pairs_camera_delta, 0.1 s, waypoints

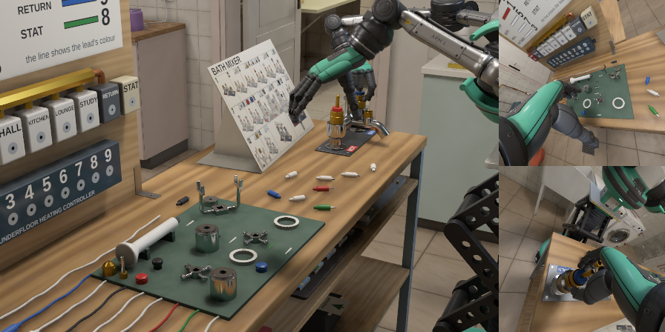R 329 -213 2005, 1 93 36, 64 27 -72, 42, tips 15 19 124, 23 76 126, 6 75 125, -10 40 66, -22 39 59. L 146 -99 1282, 0 93 37, 100 1 -2, 96, tips 15 12 123, 21 -106 124, 4 -106 125, -13 -107 122, -28 -104 102. Base. Camera 648, 0 -93 -36

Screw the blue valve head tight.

R: position x=+2 y=+0 z=+1 rotation rx=+0.6 ry=-1.7 rz=-1.3 grip=-1 thumb thumb_x=+0 thumb_y=+0 thumb_z=+0 index index_x=+0 index_y=+0 index_z=+0 middle middle_x=+0 middle_y=+0 middle_z=+0 ring ring_x=+0 ring_y=+0 ring_z=-1 little little_x=+0 little_y=+0 little_z=+0 | L: position x=+0 y=-1 z=+0 | base forward=+0 left=-1 turn_left=+0.0
